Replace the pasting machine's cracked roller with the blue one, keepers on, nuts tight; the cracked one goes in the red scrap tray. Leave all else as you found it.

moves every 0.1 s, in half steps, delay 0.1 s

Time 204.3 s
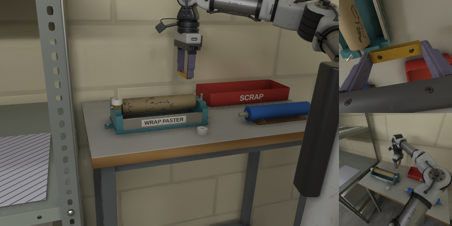C521 R516559492500600499471501596076e597514453

R476588542
R490600518
R498590506
R500570500
R501548498
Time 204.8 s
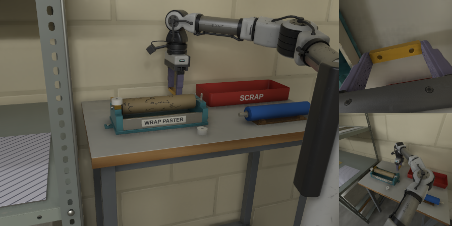C521 R510581503500600500471500596076e589527457

R501532498
R500520500
hold
R500502500
hold
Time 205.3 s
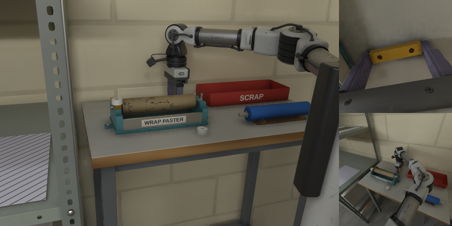C521 R510587502500600500471500596076e589529457

hold
R500500500500500500516
hold
hold
hold
hold
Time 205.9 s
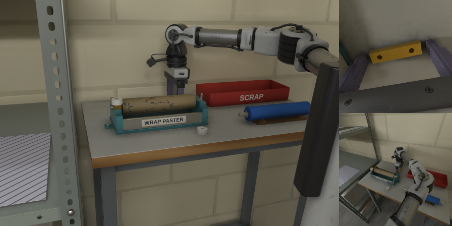C521 R510587502500600500471500596092e589529457

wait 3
R500474500
R500446500
R500414500
R497400497500506500460
R485400479500530500460
